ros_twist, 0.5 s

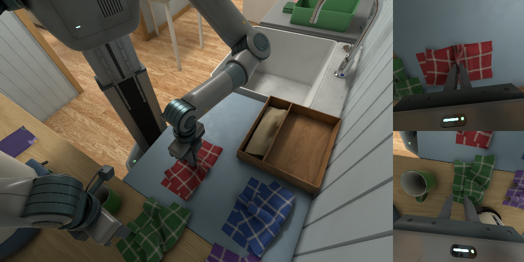R 571 -246 108, -1 0 -100, 92 38 -1, 31. L 478 39 25, 0 0 -100, -37 93 0, 9. Base. Camera 802 -78 669, -54 25 -81, 55 83 -11

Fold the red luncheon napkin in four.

right_twist: {linear: {x: 0.000, y: 0.000, z: 0.000}, angular: {x: 0.00, y: 0.00, z: 0.00}}
right_gripper: {position: 0.031}
left_twist: {linear: {x: 0.007, y: 0.002, z: 0.071}, angular: {x: 0.00, y: 0.00, z: 0.00}}
left_gripper: {position: 0.005}
cmd_vel: {linear: {x: 0.000, y: 0.000}, angular: {z: 0.000}}
